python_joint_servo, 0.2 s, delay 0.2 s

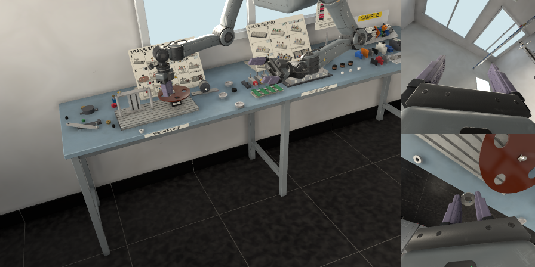R joints 20 -1 3 74 10 -95 -131, 546 -262 984, 0 5 -100, -88 -47 -2, 31. L joints -37 9 6 126 0 17 36, 423 291 1241, 96 -7 28, 18 90 -40, 94. Torso joints 661. Base. Camera 1357 1324 1871, -44 -71 -55, -82 57 -9
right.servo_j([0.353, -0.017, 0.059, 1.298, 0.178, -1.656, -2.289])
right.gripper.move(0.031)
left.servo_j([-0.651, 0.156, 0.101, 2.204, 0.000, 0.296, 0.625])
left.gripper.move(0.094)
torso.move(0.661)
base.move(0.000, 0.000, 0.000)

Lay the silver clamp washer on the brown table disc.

right.servo_j([0.355, -0.018, 0.060, 1.296, 0.177, -1.655, -2.289])
right.gripper.move(0.000)
left.servo_j([-0.648, 0.156, 0.102, 2.203, 0.000, 0.296, 0.625])
base.move(-0.075, -0.076, 0.002)
